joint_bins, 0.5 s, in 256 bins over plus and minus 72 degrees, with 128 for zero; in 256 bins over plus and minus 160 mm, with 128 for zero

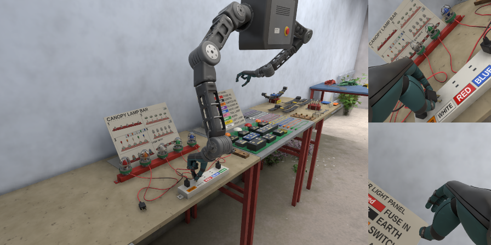R joints -35 82 -37 134 -71 -55 122, 318 -271 326, 57 10 -82, 80 15 58, 42, tips 15 18 124, 24 75 126, 6 75 125, -10 40 66. L joints -23 60 -95 52 92 71 -3, -62 596 61, 13 14 -98, -99 11 -11, 9, tips 9 -29 124, 15 -61 125, 7 -45 62, -10 -43 56. Torso joints 670. Base. Camera -654 1177 588, 71 -63 -32, -67 -74 -2

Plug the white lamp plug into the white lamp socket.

128 129 128 128 128 128 128 111 128 128 128 128 128 128 128 128 128 128 128 128 128 122 129 118 127 127 131 0 128 130 129 128 126 129 128 128 128 128 128 128 128 128 128 128
